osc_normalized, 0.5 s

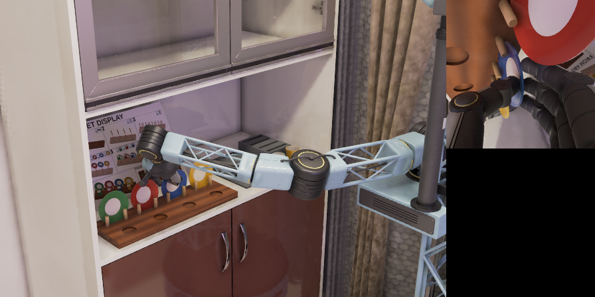R 625 671 113, 49 -49 -72, 87 30 39, 0, tips 0 -12 175, 30 8 178, 0 11 178, -30 9 177. Camera -949 1700 970, 72 -58 -37, -63 -77 -1

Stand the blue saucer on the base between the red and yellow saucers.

[0.000, 0.000, 0.000, 0.000, 0.000, 0.000, 0.84, 0.000, -0.052, 0.004, 0.000, 0.055, 0.002, 0.000, 0.045, 0.003, 0.000, 0.050, 0.003]
